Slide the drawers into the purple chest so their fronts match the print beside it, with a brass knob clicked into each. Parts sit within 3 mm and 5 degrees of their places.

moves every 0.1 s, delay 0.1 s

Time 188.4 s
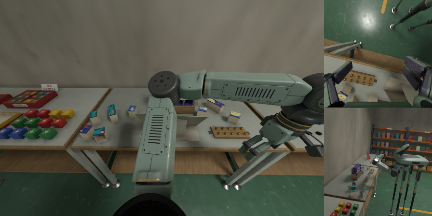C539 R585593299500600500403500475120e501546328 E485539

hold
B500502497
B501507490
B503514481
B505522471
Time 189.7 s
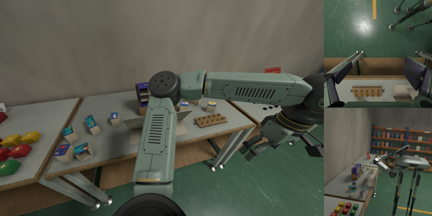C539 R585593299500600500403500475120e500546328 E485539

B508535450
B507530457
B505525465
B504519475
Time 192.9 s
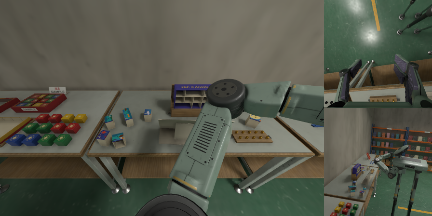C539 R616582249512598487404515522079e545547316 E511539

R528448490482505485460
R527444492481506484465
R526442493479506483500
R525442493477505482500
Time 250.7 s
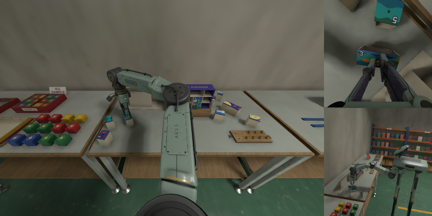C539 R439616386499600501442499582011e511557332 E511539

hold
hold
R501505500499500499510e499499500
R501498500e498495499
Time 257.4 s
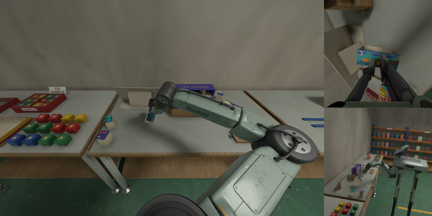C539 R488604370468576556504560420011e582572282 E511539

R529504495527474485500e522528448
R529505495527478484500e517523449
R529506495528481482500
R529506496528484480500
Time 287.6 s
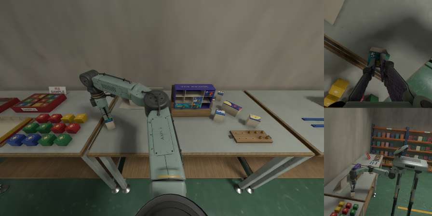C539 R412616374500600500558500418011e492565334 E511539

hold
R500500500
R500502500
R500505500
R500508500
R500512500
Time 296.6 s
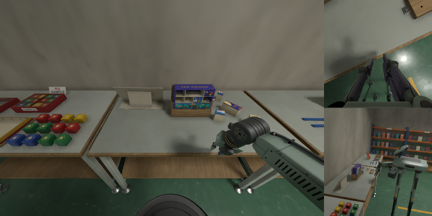C539 R565623318502597526589510455026e583560213 E511539

R496503472480504503500e499481516
R498501482486502501500
R500500492
hold
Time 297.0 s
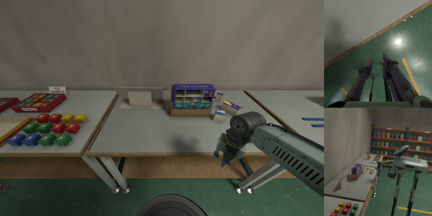C539 R564624307500600501587500450026e582552218 E511539

hold
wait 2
B502497500
B506493500
B510487500
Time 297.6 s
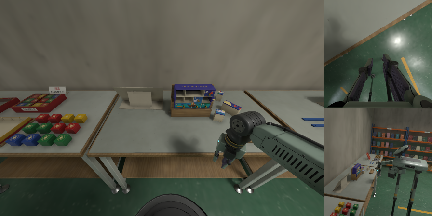C539 R564624307500600500587500450026e582551219 E511539

B515482500
R500500500 B519477500
B523472500
B525469500
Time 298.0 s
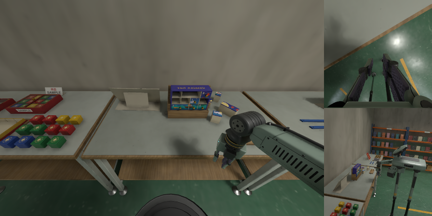C539 R564624307500600501587500450026e582551219 E511539

B528465501
B532461501
B534458500
B536457500
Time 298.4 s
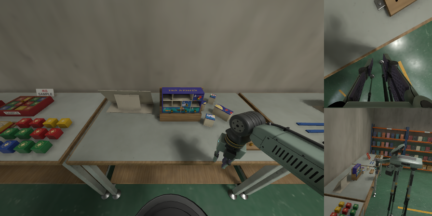C539 R564624307500600500587500450026e582551219 E511539

B536456500
B537455500
B537454500
B537454500
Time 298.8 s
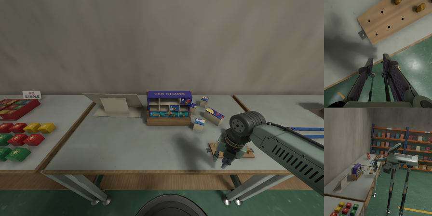C539 R564624307500600500587500450026e582551219 E511539

B536456501
B535458500
B532461500
B531462500
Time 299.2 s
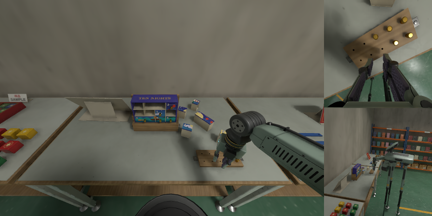C539 R564624307500600500587500450026e582551219 E511539

B528466500
B524471500
B520475500
B517479501
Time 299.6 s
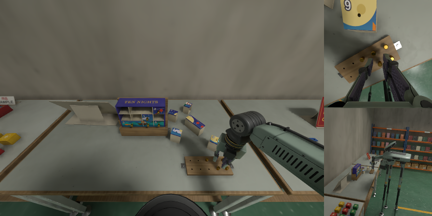C539 R564624307500600500587500450026e583551220 E511539

B513484500
B509489500
hold
hold
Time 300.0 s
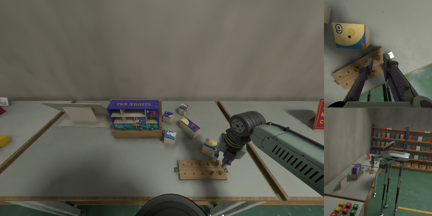C539 R564624307500600500587500450026e582551219 E511539

hold
hold
hold
hold
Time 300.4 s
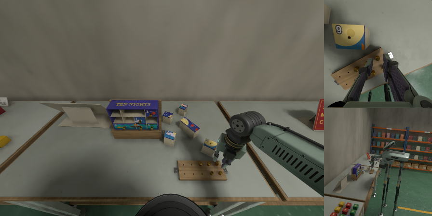C539 R564624307500600500587500450026e582551219 E511539

hold
R499507501
R498513501
R498516501
R499514500
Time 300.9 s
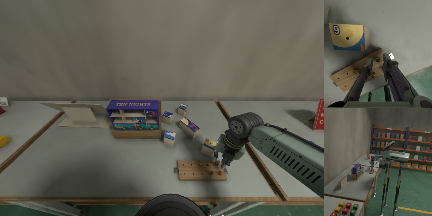C539 R563626307500600500587500450026e582552220 E511539

R500509500
R500505500
hold
hold
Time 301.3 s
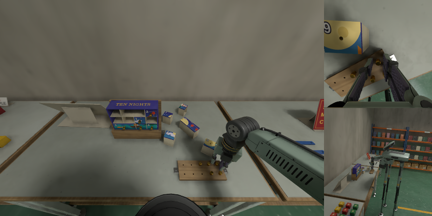C539 R563631307500600500587500450026e583555220 E511539

hold
R500500500500500500474
hold
hold
hold
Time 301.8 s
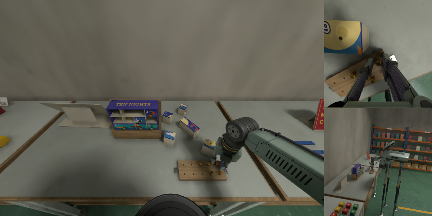C539 R563631307500600500587500450021e583555220 E511539

hold
hold
hold
hold
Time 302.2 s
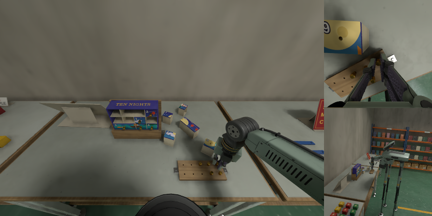C539 R563631307500600500587500450011e583555220 E511539

hold
hold
R500492500e497492500
R500483500
R498468503500503500500e498495500
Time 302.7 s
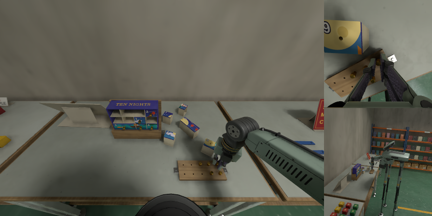C539 R563630307500600500587500450011e583554220 E511539

R495458509500508500500e502500507
R489454526500517500500e507499529
R483457544500525500500e508493552
R478470559500529501500e508497570
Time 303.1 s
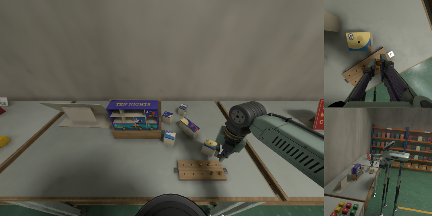C539 R561614312501600501580500440011e584552224 E511539

R476481568500532501500
R477493570500532500500e497500577
R478497571501533499500e491503576
R479500571501532499500e484500571
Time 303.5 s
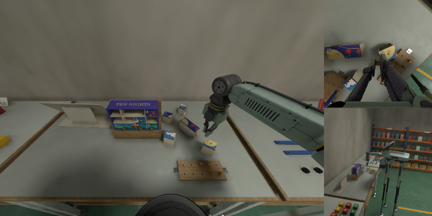C539 R552605338500600499547500412011e585550254 E511539

R480501572501533500500e476495569
R481502571501532500500e471496564
R481502573502533499500e465500565
R481502574502533499500e459503565
